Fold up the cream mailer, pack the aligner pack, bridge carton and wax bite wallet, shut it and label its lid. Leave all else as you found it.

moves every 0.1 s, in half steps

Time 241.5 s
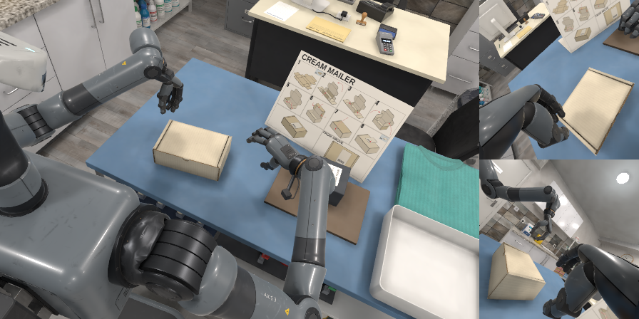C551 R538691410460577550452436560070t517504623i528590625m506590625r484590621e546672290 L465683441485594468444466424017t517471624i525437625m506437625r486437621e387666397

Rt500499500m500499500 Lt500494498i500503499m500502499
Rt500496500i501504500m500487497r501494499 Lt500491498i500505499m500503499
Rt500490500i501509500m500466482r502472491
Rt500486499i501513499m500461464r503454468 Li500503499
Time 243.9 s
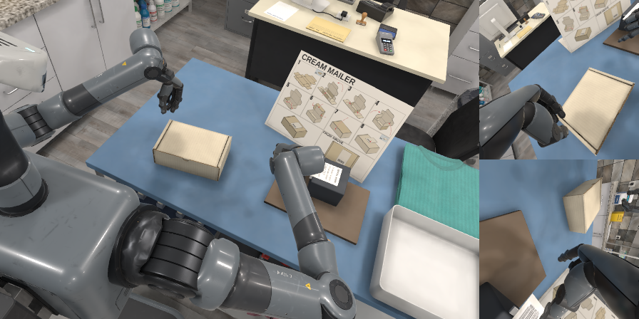C551 R570702415559559555419540543071t517487622i529606624m506544575r487540567e556656293 L465683441485594468444466424014t517468623i525438625m506437625r486437621e386666397

R537476495496468418500e516460495
R527474497496466426500e514460496
R515472497496468433500e513462494
R508474497496470440500e510468493
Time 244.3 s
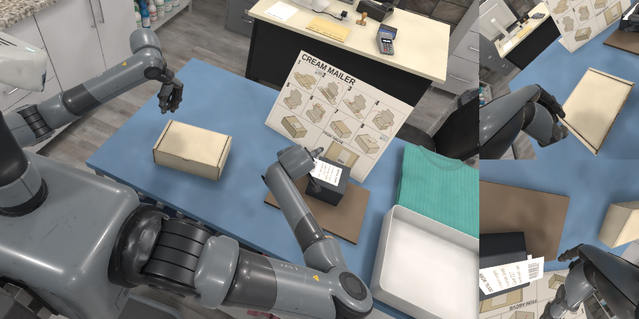C551 R575696415567529568441577525071t517487622i529606624m506544575r487540567e560647292 L465683441485594468444466424014t517468623i525438625m506437625r486437621e386666397

R502478499497474452500e507474496
R499482498497480463500e505478497
R496488498498486472500e503484498
R496494498499492484500e502492499
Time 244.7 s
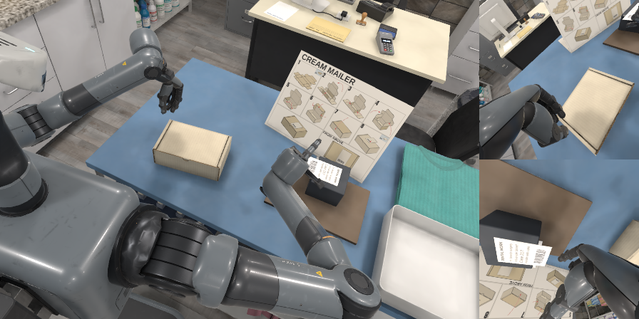C551 R574691415561510579465592515071t517487622i529606624m506544575r487540567e561642291 L465683441485594468444466424014t517468623i525438625m506437625r486437621e386666397

hold
R500500500
R500500500500500500500
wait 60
Rt500504501i499496501
Rt500510502i499489502
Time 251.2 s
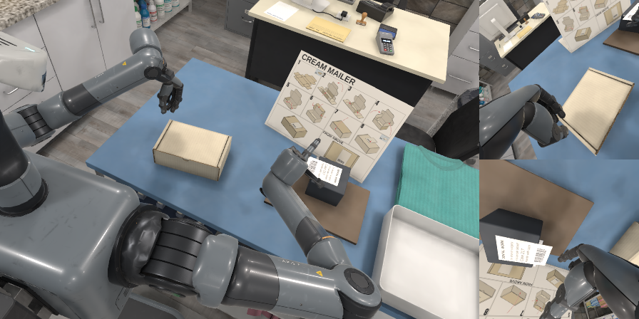C551 R574691415560510579466593515068t517489622i529603624m506544575r487540567e561642291 L465683441485594468444466424014t517468623i525438625m506437625r486437621e386666397

Rt500515502i498485501
Ri499488500
Rt500507500i499490499
Ri499489500
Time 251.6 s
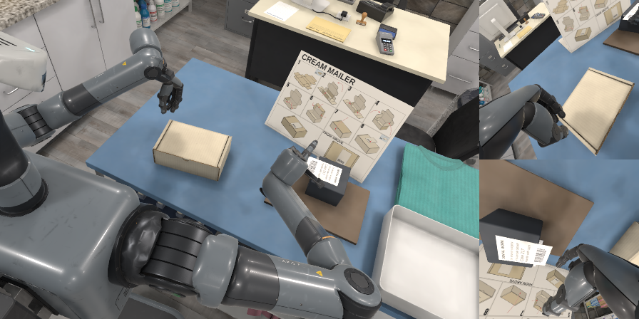C551 R574691415560510579466593515045t517504625i527586625m506544575r487540567e561642291 L465683441485594468444466424014t517468623i525438625m506437625r486437621e386666397

Rt500503498i499488500
Rt500508499i499488500
Rt500511500i499488500
Rt500511500i500495500
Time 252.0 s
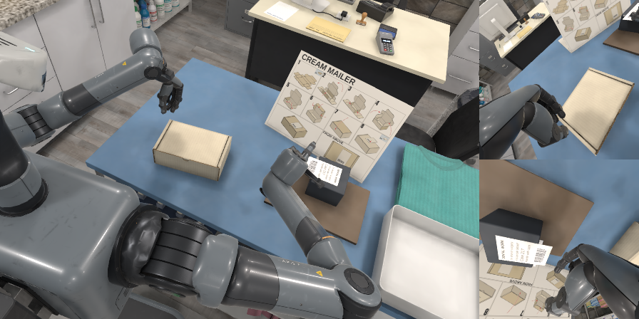C551 R574691415560510579466593515029t517512624i526571625m506544575r487540567e561642291 L465683441485594468444466424014t517468623i525438625m506437625r486437621e386666397

Rt500510500i500495500
Rt500509500i500496500
Rt500509500
Rt500502500i500495499r500500499
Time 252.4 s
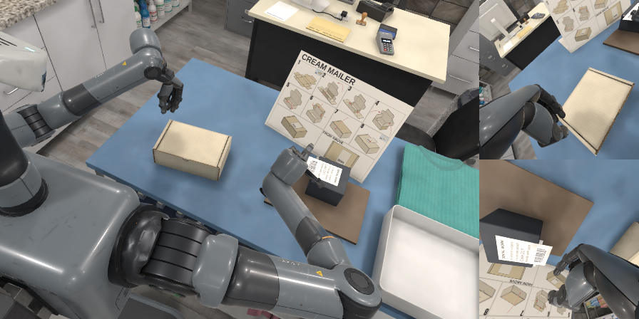C551 R574691415560510579466593515017t517522624i525567625m506544575r487540567e561642291 L465683441485594468444466424014t517468623i525438625m506437625r486437621e386666397

Ri500499500
Rt500499500r500500499
Rt500505499i500498499
Rt500504500i500501500r500500501
R500500500t500503500i500499500
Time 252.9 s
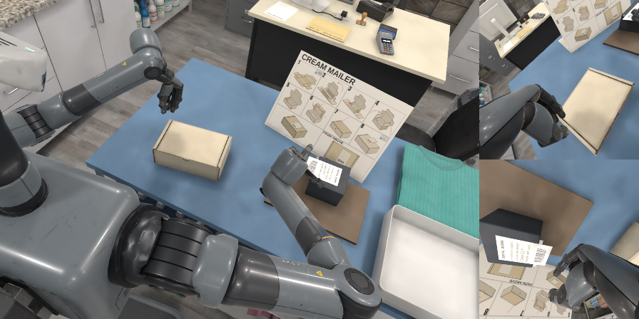C551 R574691415560510579466593515012t517526623i525565624m506544575r487540566e561642291 L465683441485594468444466424014t517468623i525438625m506437625r486437621e386666397

R503512501t500499501i500502501
R504530499t500500501
R504542499t500501500
R504544499500498500500i500501500
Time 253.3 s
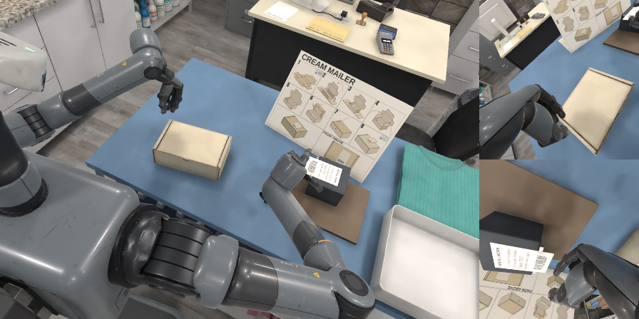C551 R575698415560510579465593515012t517526624i525566625m506544575r487540567e560646292 L465683441485594468444466424014t517468623i525438625m506437625r486437621e386666397

R506542498
R508538497
R511526495
R513512494t500499500
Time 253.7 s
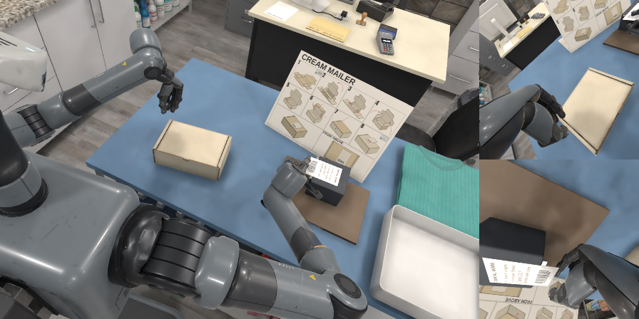C551 R577705415559510580465593514012t517527624i525567625m506544575r487540567e559650292 L465683441486594468444466424014t517468623i525438625m506437625r486437621e386666397

R516502495
R519500492
R518500491
R516500492t500501500i500498500
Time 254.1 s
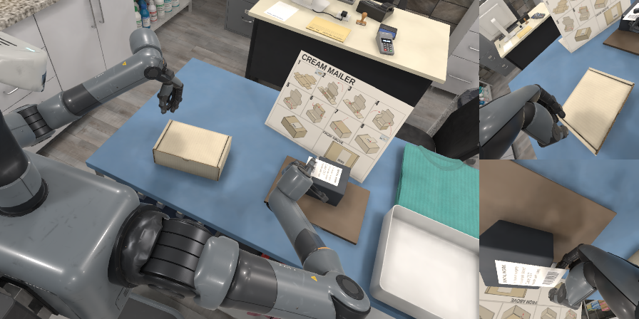C551 R581705413559510580465593514013t517526624i525567625m506544575r487540567e559649290 L465683441485594468444466424014t517468623i525438625m506437625r486437621e386666397

R511500495t500505500i500495500
R504498499i500495500
R500496500t500505500i500494500
R497496502t500505500i500494500
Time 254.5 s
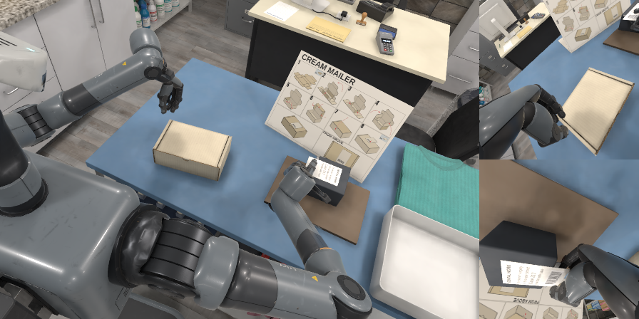C551 R582705413559510580465593514004t517531624i525560625m506544575r487540567e559648290 L465683441485594468444466424014t517468623i525438625m506437625r486437621e386666397

R496496501t500504500i500494500
R496498501t500505500i500494500
R498498501t500505500i500494500
R497496502t500505500i500494500
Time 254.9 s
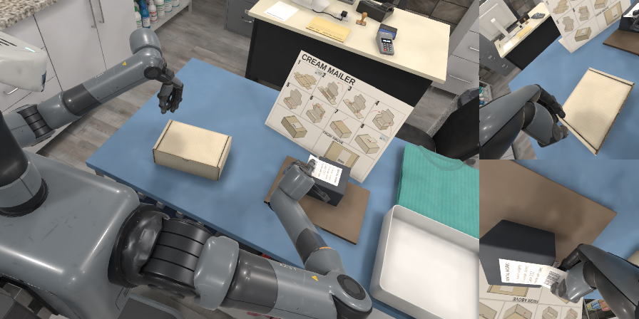C551 R581704413559510580465593514000t517537624i524554626m506544575r487540567e559648290 L465683441485594468444466424014t517468623i525438625m506437625r486437621e386666397

Rt500505500
hold
Rt500505498i499494498r500500499
Rt500508496i499490496m500500497r500500497
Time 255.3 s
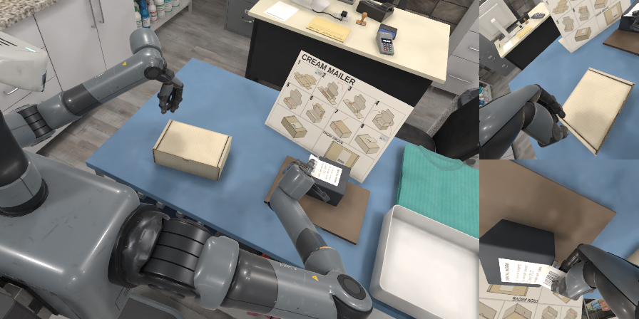C551 R581704413559510580465593514000t517539624i524551625m506544575r487540566e559648290 L465683441485594468444466424014t517468623i525438625m506437625r486437621e386666397

R498490501
R499478498t501509497m500500497r500500497
R498464497t502509498m500500497r500500497
R501456497t502507499i499495498m500500497r500500497
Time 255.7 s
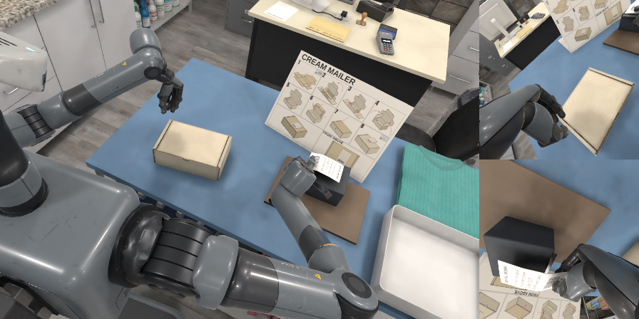C551 R581698413559510580465593514000t516540623i524549624m506544570r487540562e560644290 L465683441485594468444466424014t517468623i525438625m506437625r486437621e386666397

R500448500t502504499i500496499m500500497r500500497
R499442503m500500497r500501498
R501438502m500500499
R500438500r500501500
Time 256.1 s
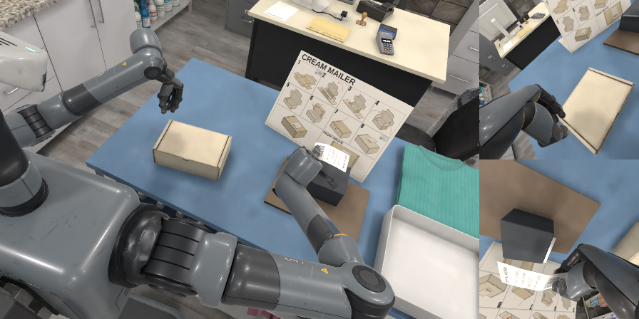C551 R581686413559510580465593514000t516540623i524550625m506544567r487541560e562634289 L465683441485594468444466424014t517468623i525438625m506437625r486437621e386666397

R499456498
hold
hold
R501500502
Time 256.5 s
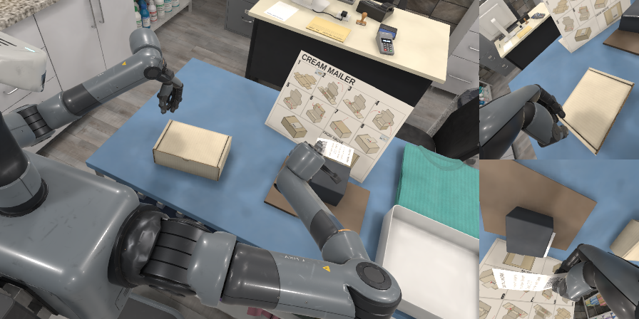C551 R581682413560510580465593514000t516540623i524550625m506544568r487542560e562629289 L465683441485594468444466424014t517468623i525438625m506437625r486437621e386666397

hold
hold
R499500498
hold
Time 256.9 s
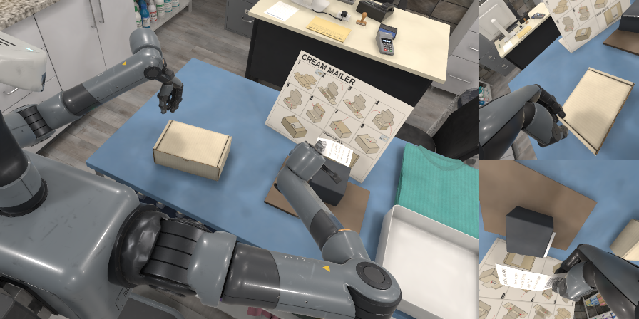C551 R581682413560510580465593514000t516540623i524550625m506544568r487542560e562629289 L465683441486594468444466424014t517468623i525438625m506437625r486437621e386666397

R498500501t503505499m500500501r500500501e502482506
Re502468511
Re502464511
Re501466512
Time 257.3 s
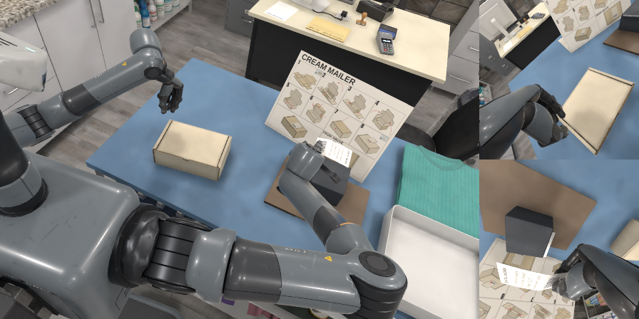C551 R581682413560510580466593515000t516540623i524550625m506544569r487542561e563624291 L465683441485594468444466424014t517468623i525438625m506437625r486437621e386666397

R500500500500498500500i500494498m500500499r500500499e501464512
Re499472510 L500498500
Rt503506499e499476510
Rt503506498e499478513
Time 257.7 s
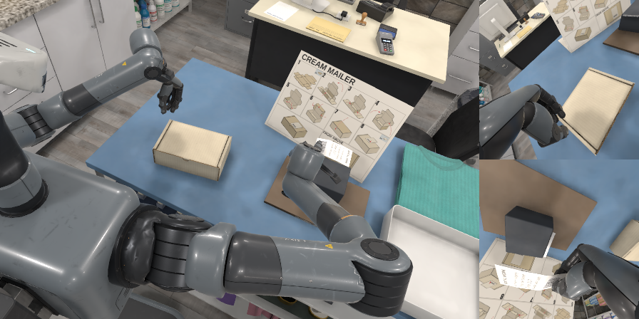C551 R581682413559509580465593515000t516540624i524550625m506544568r487542560e563618293 L465683441485594468444466424014t517468623i525438625m506437625r486437621e387666397

R498498501e499478513
R498500501m500500499r500500499e498478508
Rt503507498e498480508
Re498484508
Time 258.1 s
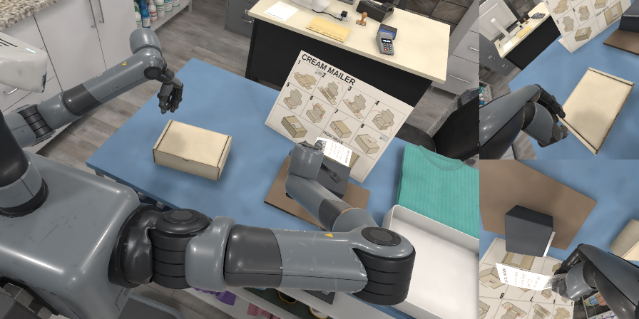C551 R581682413559510580465593515000t516539623i524549625m506544567r487541559e563613295 L465683441485594468444466424014t517468623i525438625m506437625r486437621e387666397

Ri499494498e498482508
Rm500500499
Rr500501499e498484511
R500500500499500498500t504508498e497478514
